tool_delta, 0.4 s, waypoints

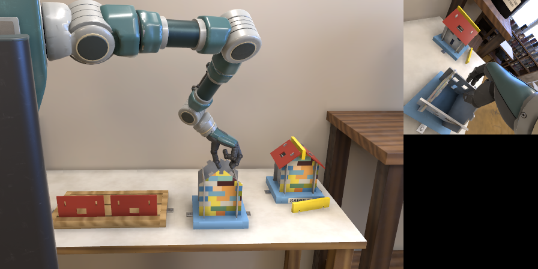R 84 481 1115, 4 100 -3, 98 -4 17, 27, tips 15 26 124, 24 68 125, 7 68 125, -10 40 65, -22 39 57. Base. Camera 673, 0 32 95, 100 -1 0

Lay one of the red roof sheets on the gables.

R500403495500503449499t500500500i501500500m500500501r500500501l501500503 B500500500
